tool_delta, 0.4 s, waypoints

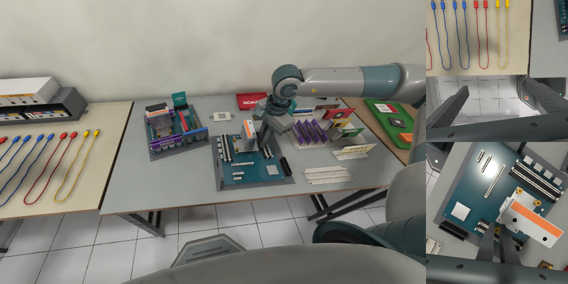R 193 493 385, 0 100 0, -49 0 87, 11. L -556 254 191, 0 100 0, 97 0 23, 128. Base. Head -12 52. Camera 560, 0 79 62, 100 0 0

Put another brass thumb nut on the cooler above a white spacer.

R510505520500500500489 L500500500 B500500500
